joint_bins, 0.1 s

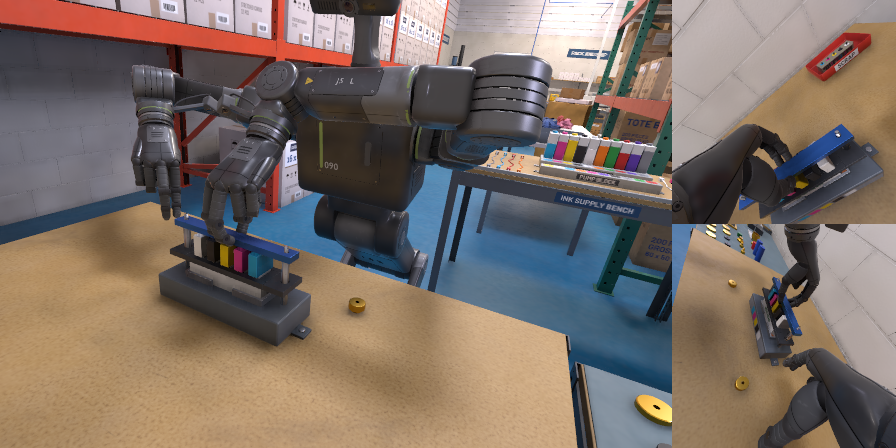R joints 126 76 -106 129 98 -57 4, 409 -224 907, 0 0 -100, 66 75 0, 96, tips 15 -12 123, 24 103 125, 7 106 125, -10 41 66, -22 38 60. L joints 118 18 -94 111 68 -88 93, 486 -10 928, 2 2 -100, -100 1 -2, 19, tips 14 -31 124, 24 -65 125, 6 -65 125, -10 -43 56, -22 -42 51. Torso joints 174. Base. Camera 884 333 1161, -84 -38 -38, -44 89 9

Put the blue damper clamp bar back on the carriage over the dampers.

127 128 128 129 128 129 128 204 128 131 128 128 125 128 128 125 128 128 128 128 128 128 128 128 128 128 128 128 128 128 15 128 132 129 128 126 128 128 126 129 128 128 128 128 128 128 128 128 128 128
